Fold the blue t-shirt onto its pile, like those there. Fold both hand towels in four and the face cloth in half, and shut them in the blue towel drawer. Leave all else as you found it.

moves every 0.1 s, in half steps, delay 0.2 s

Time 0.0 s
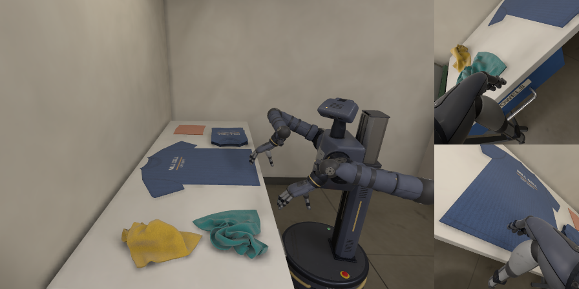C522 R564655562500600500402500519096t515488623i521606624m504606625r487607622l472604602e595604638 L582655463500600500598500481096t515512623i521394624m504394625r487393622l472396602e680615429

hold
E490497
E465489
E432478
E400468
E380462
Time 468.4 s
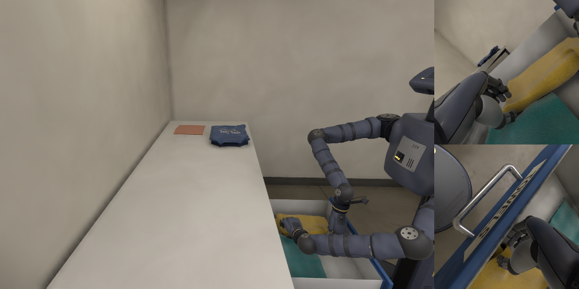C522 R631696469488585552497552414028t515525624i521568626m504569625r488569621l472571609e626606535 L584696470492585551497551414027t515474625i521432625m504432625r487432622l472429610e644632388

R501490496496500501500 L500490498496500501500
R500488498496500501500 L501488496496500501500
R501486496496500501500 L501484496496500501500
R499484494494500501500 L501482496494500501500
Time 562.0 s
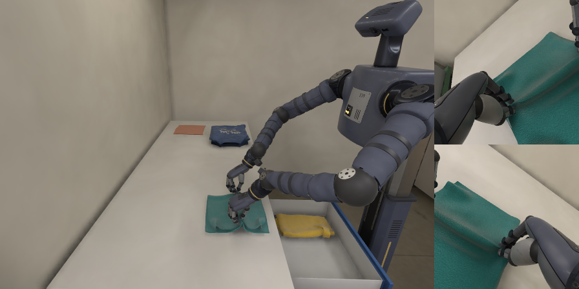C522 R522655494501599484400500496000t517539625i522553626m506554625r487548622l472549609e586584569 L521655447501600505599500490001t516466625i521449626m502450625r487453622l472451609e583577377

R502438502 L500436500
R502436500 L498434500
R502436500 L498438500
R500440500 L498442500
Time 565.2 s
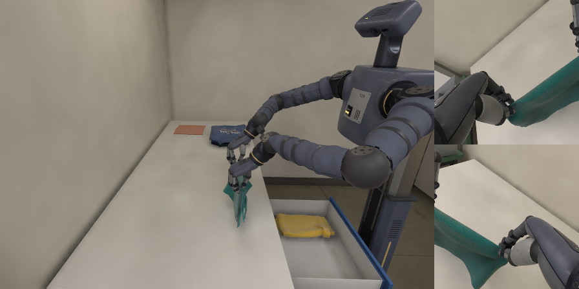C522 R522621493501599484400501496000t517539625i522553626m506554625r487548622l472549609e581570575 L521621446501600505599500490001t516466625i521449626m502450625r487453622l472451609e581561369

hold
hold
hold
hold
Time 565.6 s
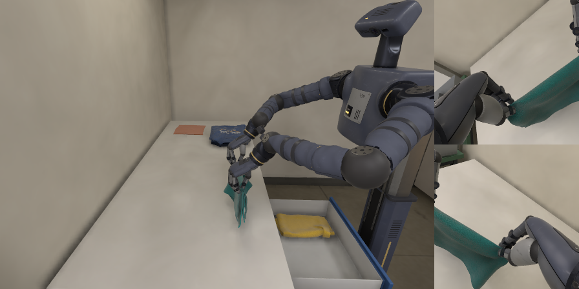C522 R522621493501599484400501496000t517539625i522553626m506554625r487548622l472549609e581570575 L521621446501600505599500490001t516466625i521449626m502450625r487453622l472451609e581561369

hold
hold
hold
B495500500
B484500500
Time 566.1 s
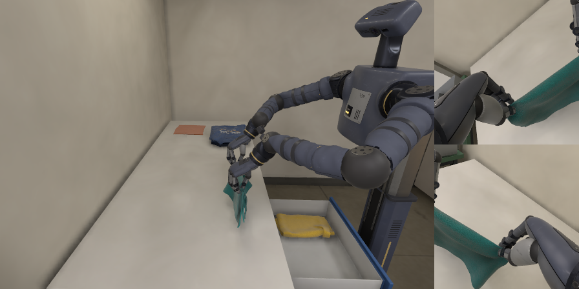C522 R522621493501599484400501496000t517539625i522553626m506554625r487548622l472549609e581570575 L521621446501600505599500490001t516466625i521449626m502450625r487453622l472451609e581561369

B470500500
B457500500
R514492501502500502500 B447500499
B441500499
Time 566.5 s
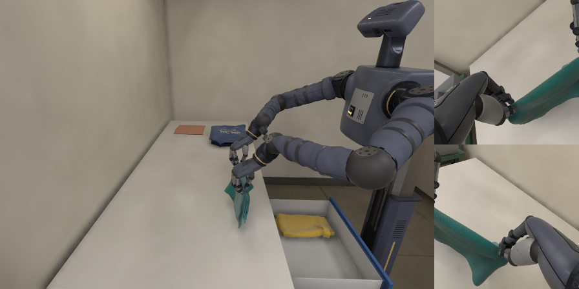C522 R529622493502599484400501496000t517539625i522553626m506554625r487548622l472549609e592570575 L528622446501600505599499490001t516466625i521449626m502450625r487453622l472451609e592561369

B439500499
B441500500
B448500500
B458500500
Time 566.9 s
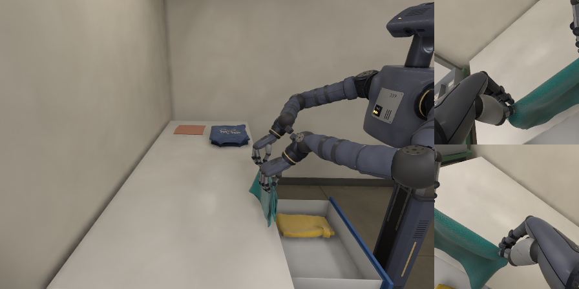C522 R557621493501599485400500496000t517539625i522553626m506554625r487548622l472549609e618570575 L555621447500600505599500489001t516466625i521449626m502450625r487453622l472451609e618561369

B471500500
B485500500
hold
hold
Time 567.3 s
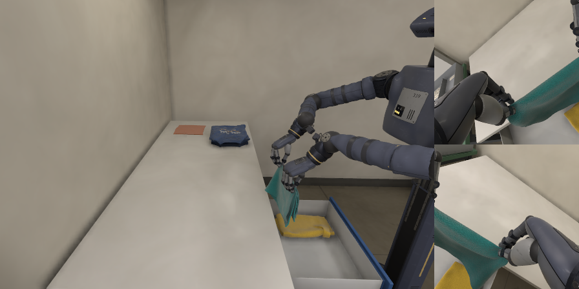C522 R573621493500599485400500496000t517539625i522553626m506554625r487548622l472549609e631570575 L572621446500600505599500489001t516466625i521449626m502450625r487453622l472451609e631561369

hold
hold
hold
hold
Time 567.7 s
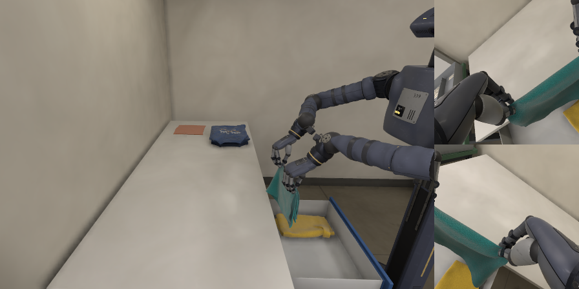C522 R572622493501599485400501496000t517539625i522553626m506554625r487548622l472549609e631570575 L570622446501600505599500489001t516466625i521449626m502450625r487453622l472451609e631561369

hold
hold
hold
hold
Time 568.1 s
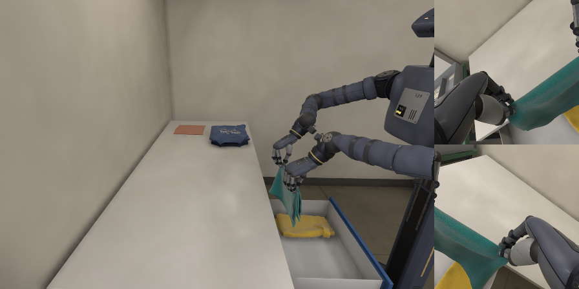C522 R572621493501599485400500496000t517539625i522553626m506554625r487548622l472549609e631570575 L571621446501600505599500489001t516466625i521449626m502450625r487453622l472451609e631561369

hold
hold
hold
hold
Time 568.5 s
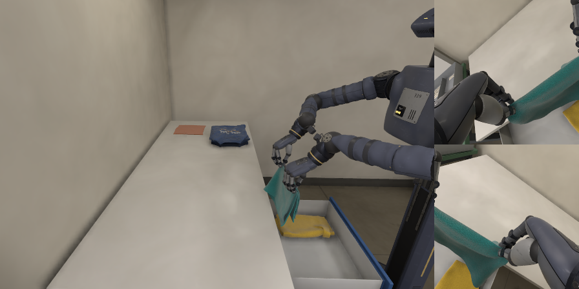C522 R573621493501599485400500496000t517539625i522553626m506554625r487548622l472549609e631570575 L571621446501600505599500489001t516466625i521449626m502450625r487453622l472451609e631561369

hold
hold
hold
hold
